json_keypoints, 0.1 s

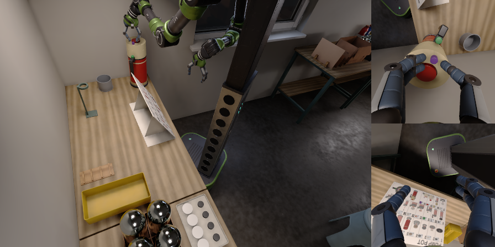R 164 -46 297, 0 0 -100, -100 9 0, 92, tips 0 -55 146, 12 54 147, -12 54 147. L 647 -13 395, -2 -1 -100, 75 67 -2, 29, tips 0 24 146, 12 -22 147, -12 -24 147. Base. Camera -263 962 1041, 27 -61 -74, -85 -51 11
{"right": {"points": [163.6, -46.2, 417.1, 219.5, -51.2, 297.2, 108.2, -41.4, 296.9], "thumb": [0.0, -55.2, 145.6], "index": [11.5, 53.6, 146.7], "middle": [-11.5, 53.6, 146.7]}, "left": {"points": [649.6, -11.5, 515.0, 665.8, 3.2, 394.5, 629.1, -29.7, 395.6], "thumb": [0.0, 23.6, 146.0], "index": [11.5, -22.1, 146.8], "middle": [-11.5, -23.7, 147.1]}, "base": [0.0, 0.0, 0.000]}

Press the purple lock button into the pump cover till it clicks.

{"right": {"points": [163.3, -46.6, 417.1, 219.4, -51.5, 297.2, 107.9, -41.7, 296.9], "thumb": [0.0, -55.4, 145.5], "index": [11.5, 53.6, 146.4], "middle": [-11.5, 53.9, 146.7]}, "left": {"points": [631.5, -28.9, 514.9, 653.1, -9.3, 394.7, 608.7, -49.1, 395.1], "thumb": [0.0, 29.1, 145.8], "index": [11.5, -28.0, 146.8], "middle": [-11.5, -28.1, 147.0]}, "base": [-0.1, 0.0, 0.000]}
